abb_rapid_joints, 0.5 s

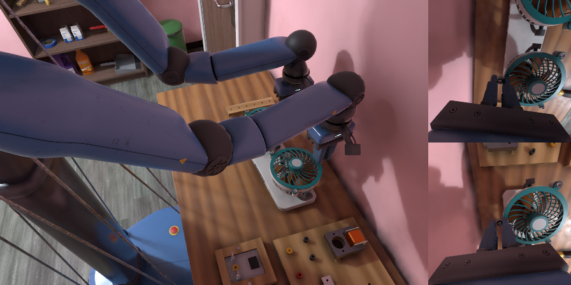R joints -22 36 57 0 -93 -84, 600 -7 142, 0 0 -100, -96 -27 0, 14. L joints -6 21 81 0 -102 102, 561 165 141, 0 0 -100, -99 -11 0, 14. Torso joints 794. Base. Camera 319 -440 768, 1 64 -76, 99 -11 -8
T_ROB_R: MoveAbsJ [-21.8,35.6,57.5,0.1,-93.2,-83.9], vmax, fine, tool0;
T_ROB_R: g_MoveTo 14.3;
T_ROB_L: MoveAbsJ [-6.0,21.4,80.9,0.0,-102.4,102.2], vmax, fine, tool0;
T_ROB_L: g_MoveTo 14.5;
Set_torso [794.3];
Set_base [0.0,0.0,0.0];

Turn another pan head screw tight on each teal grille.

T_ROB_R: MoveAbsJ [-21.8,35.4,57.8,0.2,-93.1,-124.8], vmax, fine, tool0;
T_ROB_R: g_MoveTo 0.3;
T_ROB_L: MoveAbsJ [-6.1,21.4,80.9,-0.1,-102.4,143.1], vmax, fine, tool0;
T_ROB_L: g_MoveTo 0.5;
Set_base [0.0,-0.1,0.0];
